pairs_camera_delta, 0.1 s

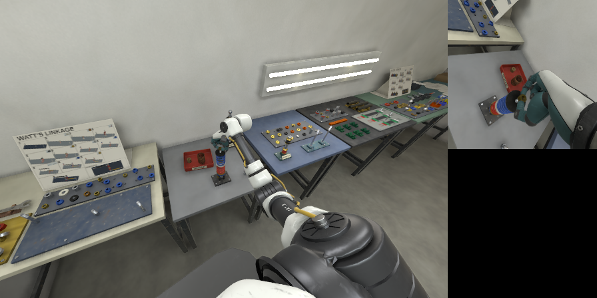R -21 2 794, 0 73 68, -82 -39 42, 7, tips 17 28 106, 19 56 108, 7 45 62, -10 43 56, -22 42 51. Base. Head -32 43. Camera 806, 0 -73 -68

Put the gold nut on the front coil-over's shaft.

position x=-1 y=+5 z=+4 grip=-7 thumb thumb_x=+0 thumb_y=+3 thumb_z=-2 index index_x=+1 index_y=-8 index_z=-4 middle middle_x=+0 middle_y=+0 middle_z=+0 ring ring_x=+0 ring_y=+0 ring_z=+0 little little_x=+1 little_y=-1 little_z=+0 | base forward=+0 left=+0 turn_left=+0.0 | head pan=+0.1 tilt=+0.0
